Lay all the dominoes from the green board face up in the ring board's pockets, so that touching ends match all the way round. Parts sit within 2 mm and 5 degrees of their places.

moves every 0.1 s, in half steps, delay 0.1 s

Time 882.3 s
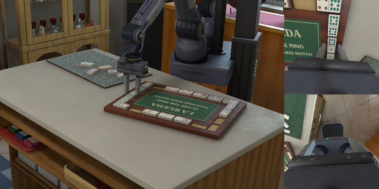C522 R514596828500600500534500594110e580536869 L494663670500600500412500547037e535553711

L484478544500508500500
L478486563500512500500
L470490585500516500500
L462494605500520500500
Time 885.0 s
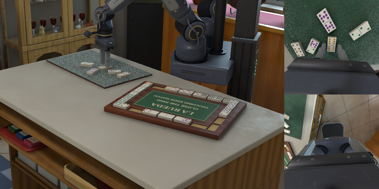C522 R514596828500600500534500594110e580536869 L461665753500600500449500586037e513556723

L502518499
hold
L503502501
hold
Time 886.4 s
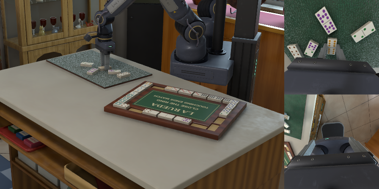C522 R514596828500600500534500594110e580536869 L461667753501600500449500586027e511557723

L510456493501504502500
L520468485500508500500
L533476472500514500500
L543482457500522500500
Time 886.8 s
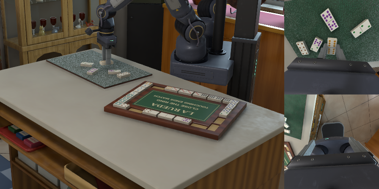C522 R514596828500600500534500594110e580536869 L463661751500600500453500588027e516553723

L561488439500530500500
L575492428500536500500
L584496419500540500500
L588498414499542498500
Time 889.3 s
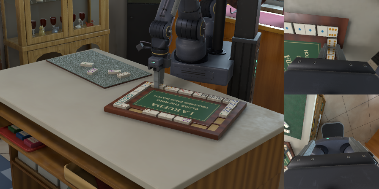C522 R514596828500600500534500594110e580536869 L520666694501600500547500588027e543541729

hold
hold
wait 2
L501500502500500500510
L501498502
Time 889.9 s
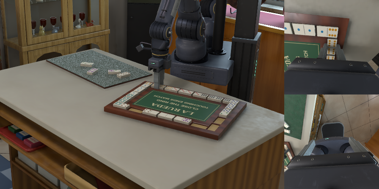C522 R514596828500600500534500594110e580536869 L520667694501600500547500588027e543541728

hold
hold
hold
hold
L503484501
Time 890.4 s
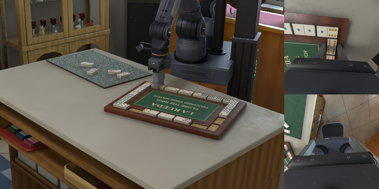C522 R514596828500600500534500594110e580536869 L520667694501600500547500588037e543541728

L501470502
L495466507500498500500
L486472516500496500500
L473480530500490500500
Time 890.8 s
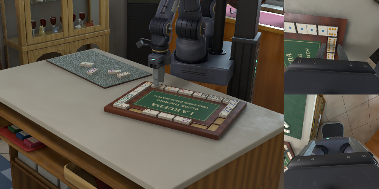C522 R514596828500600500534500594110e580536869 L520662695501600500546500589037e545539732

L461486543500486500500
L444490558501482502500
L432494569501478502500
L423498578500474500500
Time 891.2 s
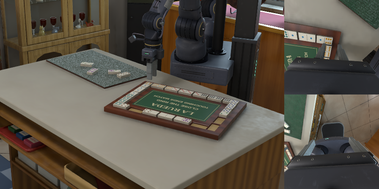C522 R514596828500600500534500594110e580536869 L511659703500600500537500593037e547538735

L416498586500472500500
L414498587500470500500
L415500584501470502500e462522457
L421502579501472502500
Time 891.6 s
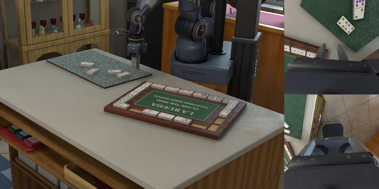C522 R514596828500600500534500594110e580536869 L494659720501600500519500598037e543540731

L430504570501474502500
L442508562501480502500
L453512549500484500500
L466514535500488500500
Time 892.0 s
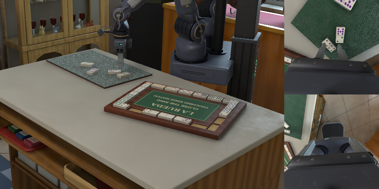C522 R514596828500600500534500594110e580536869 L478660735500600500501500600037e533546723

L479514524501492502500
L491512514
L496508506501498502500
L499504503
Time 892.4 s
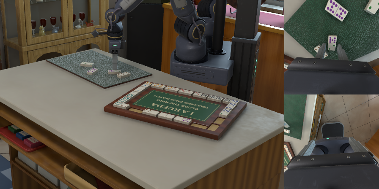C522 R514596828500600500534500594110e580536869 L473663741500600500495500600037e525550721

hold
hold
hold
L503510501
L503520501
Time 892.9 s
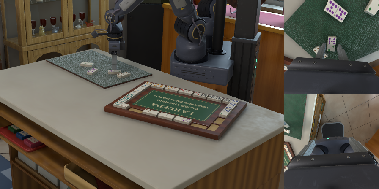C522 R514596828500600500534500594110e580536869 L472664741500600500495500600037e525550720

L503522501
L503516501500500500500
L503508501
hold
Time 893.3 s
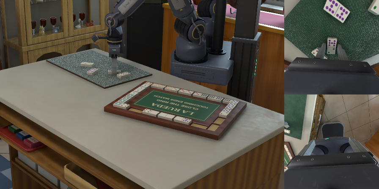C522 R514596828500600500534500594110e580536869 L472668741500600500494500600037e522552719

hold
L503498501500500500478
hold
L501500502
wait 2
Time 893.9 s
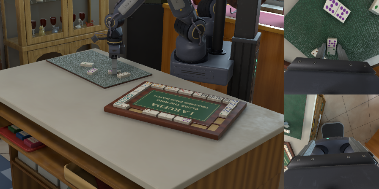C522 R514596828500600500534500594110e580536869 L472669741500600500494500600032e521553719

hold
hold
hold
L503478501
L504458498
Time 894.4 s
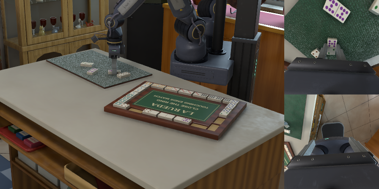C522 R514596828500600500534500594110e580536869 L472669741500600500494500600027e521553719

L509456491500498500500
L517468480500494500500
L528476463500492500500
L538482447500488500500
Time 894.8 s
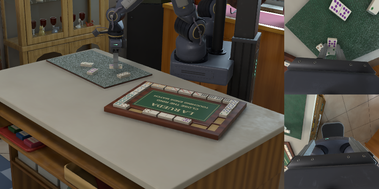C522 R514596828500600500534500594110e580536869 L474661738500600500492500600027e528548722

L554488425500484500500
L564494411500480500500
L573496397499478498500
L577498391499476498500
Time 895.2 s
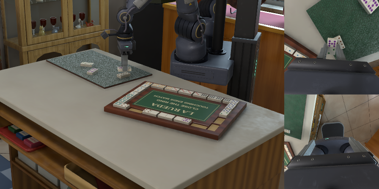C522 R514596828500600500534500594110e580536869 L486659721500600501479499598027e538543726

L578498385498474501500
L578498385498474501500
L581498386499476498500
L581498386499476498500
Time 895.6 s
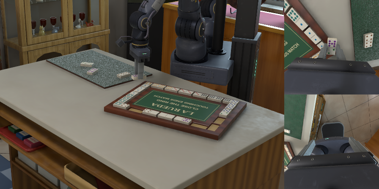C522 R514596828500600500534500594110e580536869 L504659694500600501460499592027e543541728

L579498387498476501500
L579498387498474501500
L579498387499474498500e502524452
L580498385499474498500
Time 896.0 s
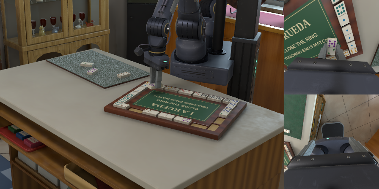C522 R514596828500600500534500594110e580536869 L521659670500600501444500583027e542545721

L579500387500476500500
L579500387498476501500
L578498390497476499500
L579498387497474499500
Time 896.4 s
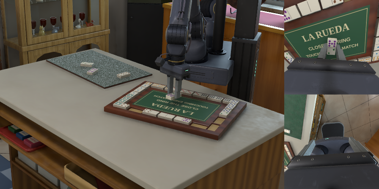C522 R514596828500600500534500594110e580536869 L535659649500600501431500573027e544550711

L579498387500474500500
L577500388500476500500
L572500395498478501500
L564502406497480499500e537574441
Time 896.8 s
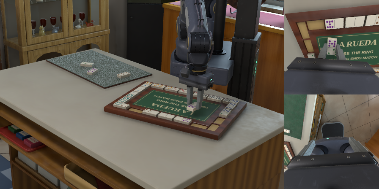C522 R514596828500600500534500594110e580536869 L551659626500600501420499559027e548563697

L555504420497482499500e536576448
L544508437498486501500e527572457
L531510455498490501500
L521510471497492499500
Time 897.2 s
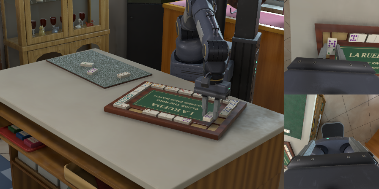C522 R514596828500600500534500594110e581536869 L562660610500600501413500549027e555579686

L512508485
L505504493500498500500
hold
hold
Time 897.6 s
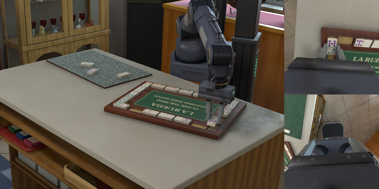C522 R514596828500600500534500594110e580536869 L565662607500600500412500547027e557585682

L501498502
hold
L501500502
L501508502
L501516502
L499516503
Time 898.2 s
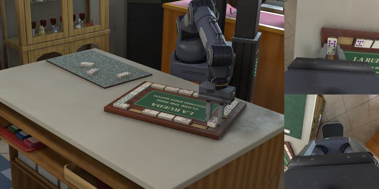C522 R514596828500600500534500594110e580536869 L565663606500600500412500547027e557586682

L499512503
L501508502
L501506502
hold
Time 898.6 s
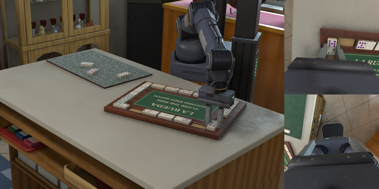C522 R514596828500600500534500594110e580536869 L565666607500600500412500547027e557587682

L501500502
hold
hold
L501498502500500500510
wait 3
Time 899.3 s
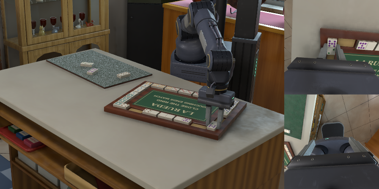C522 R514596828500600500534500594110e580536869 L565667606500600500412500547031e557587682

hold
hold
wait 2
L501484502
L499470503
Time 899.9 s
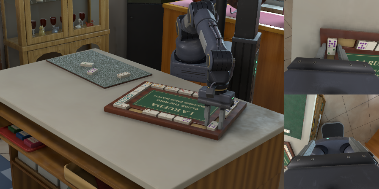C522 R514596828500600500534500594110e580536869 L565667607500600501412500547037e557587682

L495464512
L488470524500502500500
L476478541
L464484557500504500500
